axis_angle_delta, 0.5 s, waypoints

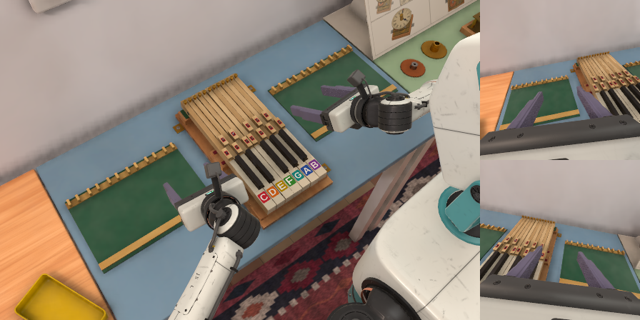R 500 -127 1022, 80 -1 -59, -1 -100 0, 90. L 507 235 1028, 79 -12 -60, -14 -99 0, 87. Base. Camera 72 448 1870, 41 -33 -85, -63 -78 0

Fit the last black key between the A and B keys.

right position: -2.1 -1.7 0.8; rotation: -0.51 0.86 -0.06 0.4
left position: 0.0 0.0 0.0; rotation: 0.53 -0.56 0.64 0.6; gripper: 9.0
base: 0.0 0.0 0.0
